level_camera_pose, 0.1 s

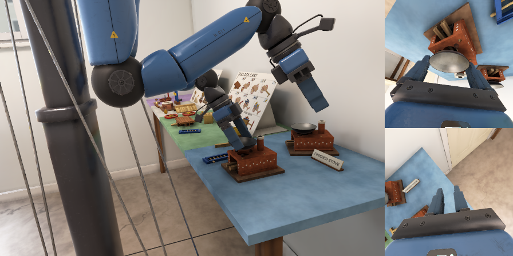R 260 119 539, 49 86 -12, -25 0 -97, 26. L 136 270 761, 44 87 -22, 44 1 90, 88. Base. Camera 376, -2 27 96, 100 9 0
R565530385549586488475500403026 L534567440544587478544501590088 B500500500

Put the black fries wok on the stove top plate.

L534569440545587478544500590085
